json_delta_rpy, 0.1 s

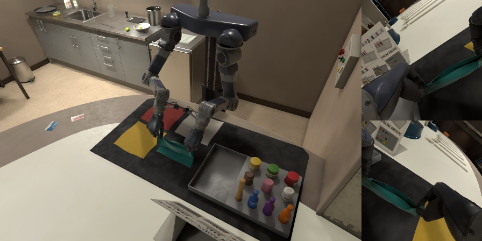R 499 95 94, -2 12 -99, 97 25 2, 0, tips 15 34 124, 18 47 124, 6 45 63, -10 43 56, -22 42 51. L 457 270 93, 5 -11 -99, -98 -22 -2, 0, tips 15 -32 124, 17 -47 124, 6 -45 63, -10 -43 56, -22 -42 51. Base. Camera 1011 797 989, -51 -53 -67, -69 72 -4

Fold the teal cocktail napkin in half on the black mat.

{"right": {"position": {"x": -5.5, "y": -1.1, "z": -5.4}}, "left": {"position": {"x": -5.4, "y": -1.1, "z": -4.4}}}
